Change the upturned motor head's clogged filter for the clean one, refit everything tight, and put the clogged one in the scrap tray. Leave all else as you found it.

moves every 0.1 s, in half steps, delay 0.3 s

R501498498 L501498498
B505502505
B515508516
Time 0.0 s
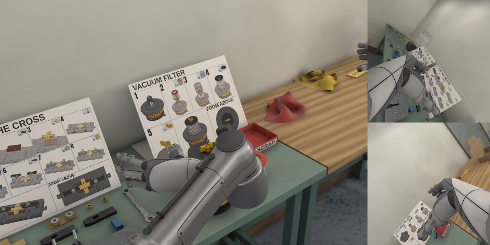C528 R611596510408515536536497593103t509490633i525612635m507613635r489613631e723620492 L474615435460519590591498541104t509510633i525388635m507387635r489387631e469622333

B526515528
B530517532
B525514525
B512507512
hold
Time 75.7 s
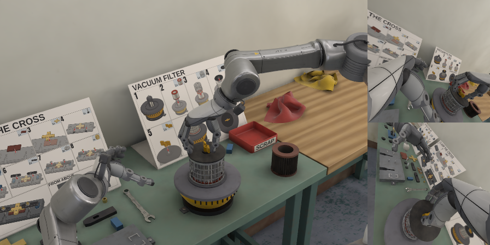C528 R500652493500600500401500516047t513517635i525581635m506581635r488581631e609597511 L461645466574540554558501419104t508521627i525376628m507376628r489375624e458657340

R496498523502508501500t501508499
R501498520t502509499
R502498513502502501500t502510499
Rt502510499
Rt502511499
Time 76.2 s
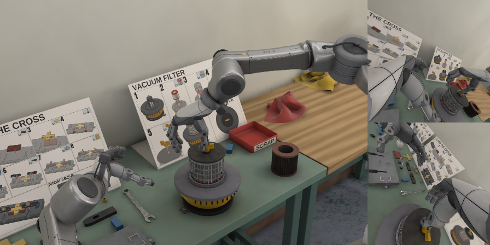C528 R494652497500600500402500522049t513515634i525581635m506581635r488581631e604598509 L461645466574540554558501419104t508521627i525376628m507376628r489375624e458657340

Rt502512499
Rt502512499
Rt502513499
R502492507
R502478501t502513498
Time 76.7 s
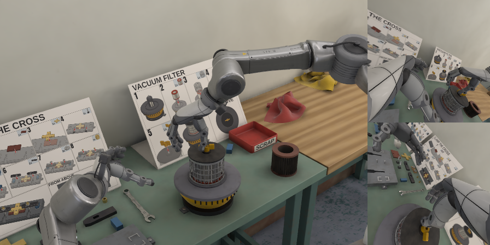C528 R495652497500600500403500523047t513517634i525581635m506581635r488581631e605597509 L461645466574540554558501419104t508521627i525376628m507376628r489375624e458657340

R510466504500496500500t502512498
R532466515500490500500
R548482524500486500500t500498501
R546504524500486500500t499492501
R532520518500488500500t498491501
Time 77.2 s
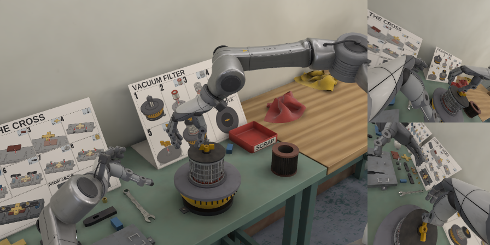C528 R495648498500600500402500522034t515530633i525581635m506581635r488581631e608596510 L461645466574540554558501419104t508521627i525376628m507376628r489375624e458657340

R515526508
R505524497
R505512488
R508500485500506500500
R509496487499522502500
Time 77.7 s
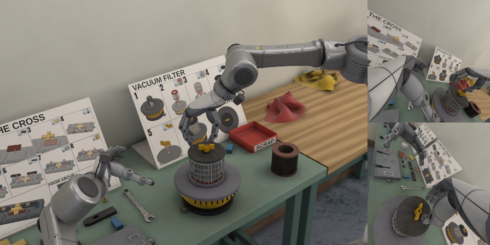C528 R503651503500600500401500512042t514522634i525581635m506581635r488581631e614600514 L461645466574540554558501419104t508521627i525376628m507376628r489375624e458657340

R508496488499534502500t500498500e492460479
R505496488500538500500
R503496487501540498500t499497501
R501496487500542500500t499496501
R499496489500542500500
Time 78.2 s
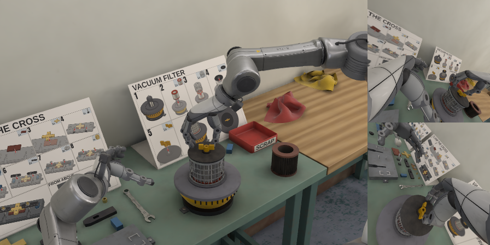C528 R504653502499600500404499529041t514523634i525581635m506581635r488581631e614593511 L461645467574540554558501419104t508521627i525376628m507376628r489375624e458657340

R499496489500540500500
R498496487500540500500
R495498488502542501500
R493498486500542500500t500498500
R492496488501542498500
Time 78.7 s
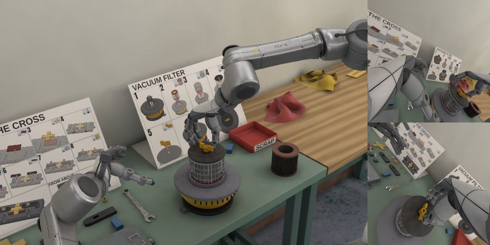C528 R505652502500600500421500561043t514521634i525581635m506581635r488581631e609585505 L462645467574541554558501419104t508521627i525376628m507376628r489375624e458657340

R489498488501542498500
R488496489502542501500
R488496489502542501500t500502499
R484498491500544500500t501504499
R481498491500538500500t501505499
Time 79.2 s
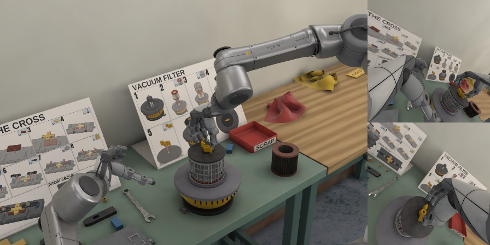C528 R505652503500600500448500585047t513517635i525581635m506581635r488581631e601581498 L462644467574541554558501419104t508521627i525376628m507376628r489375624e458657340

Rt501508500
R481496489502512501500t502510500
Rt502511499
R481496489499506502500t502513499
Rt502514499
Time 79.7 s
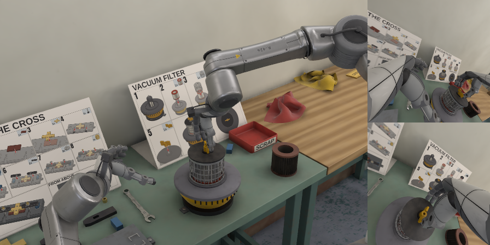C528 R506652504501600500470500595050t513514634i525581635m506581635r488581631e596581494 L462644467574541554558501419104t508521627i525376628m507376628r489375624e458657340

Rt502515499
R488496489t503516498
R503496487t503517498e501490493
R518486489t502511498i500504500m500505500r500505500
R524464494500504500500t501504499i500508500m500508500r500508500
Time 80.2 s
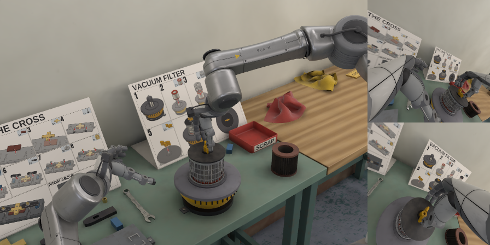C528 R506652503501600500470500595049t513515634i525581635m506581635r488581631e596581494 L462644467574541554558501419104t508521627i525376628m507376628r489375624e458657340

R534456506503496497500t499494500i500510500m500511500r500511500
R558482522507484492500t497485501i500511500m500511500r500511500
R576512532509474489500t497481501i500511500m500511500r500511500
R579528534509470489500t497482500i500511500m500511500r500510500
R577530533511470488500t497484500i500510500m500510500r500510500
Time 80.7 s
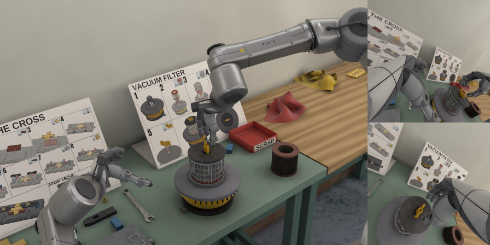C528 R511647503502600502468499595053t514521633i525590635m507590635r488591631e605575496 L461645466574540554559501419104t508521627i525376628m507376628r489375624e458657340

R579530532511470488500t498487500i500508501m500510500r500510500
R579530532509470487500t498489499i500507500m500510500r500510500e570506526
R580530533509468487500t499491497i500509497m500510498r500510498
R580528533511468488500
R580530533509470489500
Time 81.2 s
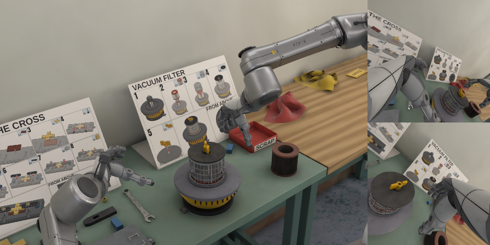C528 R533654512510599514442495581098t509494634i525608636m507608636r488608631e625575504 L461645466574540554558501419104t508521627i525376628m507376628r489375624e458657340

R577530533508470488500
R580530533509470487500
R579530532511470488500e576516508
R571526528509472489500
R561522524508476491500
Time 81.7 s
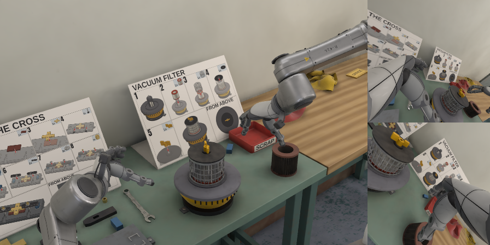C528 R554663522515595526420496560103t508487631i525611635m507616634r488617629e648580510 L461645466574540554558501419104t508521627i525376628m507376628r489375624e458657340

R547518520505482494500
R534512513504490495500
R517504504500496497500
hold
R500498500500500500500
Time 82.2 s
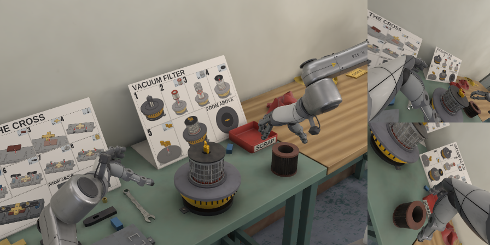C528 R570669529515592537409499541103t508487631i525611635m507616634r488617629e663584510 L461645466574540554558501419104t508521627i525376628m507376628r489375624e458657340

hold
hold
R503518500
R503538500t500502501i501500500m500498501r501499501
R502554501t501505502i500496500m500495501r501495502
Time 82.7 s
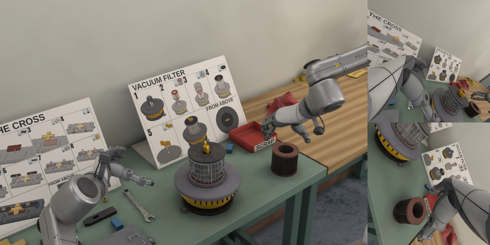C528 R571670530516592537408500539103t508487631i525611635m507616634r488617629e664584510 L461645466574540554558501419104t508521627i525376628m507376628r489375624e458657340

R502558501t501508502i500493500m500491501r500492502
R503550500t502510502i500493499m500490501r500490501e474518515
R503534497500500500500t501508501m500490501r500489500e478512510
R501514496t501507500i500495499m500490500r500489500
R503504497t501507500i500493500m500490500r500489500
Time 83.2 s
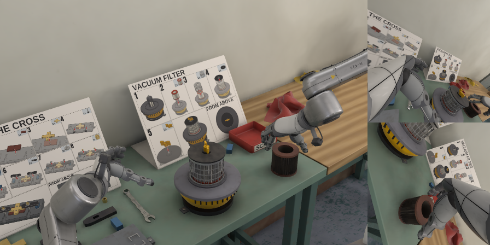C528 R571682530516592537408500540096t509493633i525603637m507609635r489610631e659589514 L461645466574540554558501419104t508521627i525376628m507376628r489375624e458657340

Rt501509500i500490500m500490500r500490500
Rt500499500i500495500m500500501r500495500
Rt500508501i500498500m500499500r500499500
R503498500t501517501i500496500m500498499
Rt501524500i499492500m500495499r500499500
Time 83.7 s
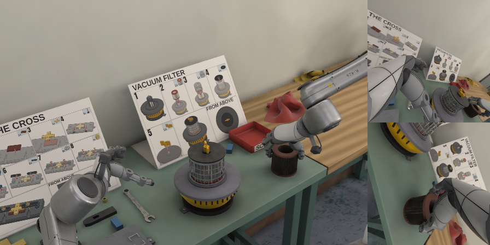C528 R571685530516592537408500540078t510501634i525594635m506596636r489594631e658590514 L461645466574540554558501419104t508521627i525376628m507376628r489375624e458657340

Rt501521500
Rt501520499i499489500m500493499
Rt501520499
R503496500t501520499
R503480500t501520500m500493500r500497500
R502460501t501520500
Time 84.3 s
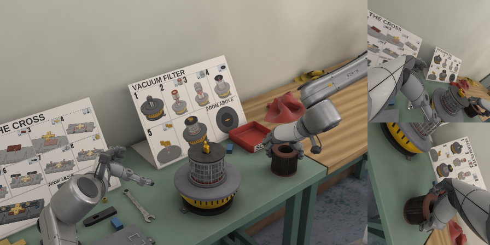C528 R571685530516592537408500540077t511503634i525595635m506597635r489595631e658590514 L461645466574540554558501419104t508521627i525376628m507376628r489375624e458657340

R498440509500502500500t501520500
R492430522500506500500t501520500i499490500
R479444551500516500500t501520500
R470468577500524500500t500520500
R465482589500526500500t500520500e442502508
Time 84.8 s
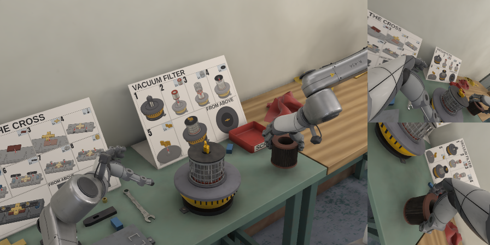C528 R570674533517592537409500541077t511503634i525595635m506597636r489595631e661585511 L462645466574540554558501419104t508521627i525376628m507376628r489375624e458657340

R464486590502528501500t500520500
R465486589502528501500t500520500
R466486590503526500500t500520500
R466486590503526500500t500520500
R468490586502526501500t500520500
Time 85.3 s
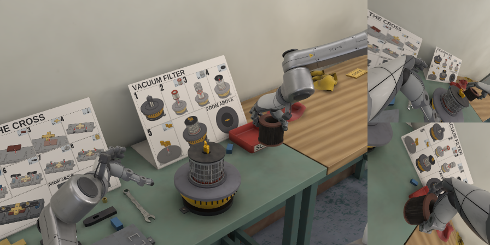C528 R560668555525592530422501562077t511503634i525595635m506597636r489595631e647586513 L461645466574540554558501419104t508521627i525376628m507376628r489375624e458657340

R472504571503522503500t500520500
R481520552504516501500t500520500
R491528529504508501500t500520500
R499528510t500520500
R504516501t500520500
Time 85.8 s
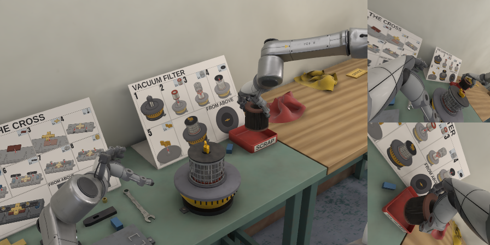C528 R552668576532592524437501577077t511503634i525595635m506597636r489595631e631594516 L461645466574540554558501419104t508521627i525376628m507376628r489375624e458657340

Rt500520500
Rt500520500
Rt500520499
Rt500520499
Rt500520500
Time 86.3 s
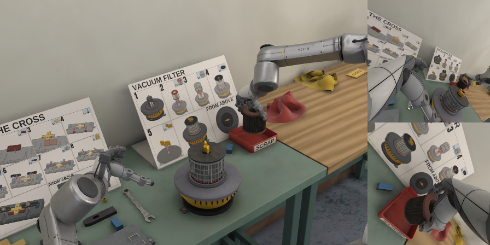C528 R552672577531591525437500578077t511503634i525595635m506597636r489595631e630596516 L461645466574540554558501419104t508521627i525376628m507376628r489375624e458657340

R501502498t500520500
R500514497t500520500
R498530496t500520500
R500540497t500520500
R501542498t500520500e482522505
R503536500t500520500e483518504
R503524497499500502500t500515500i499492500m500495499r500498500e489516504
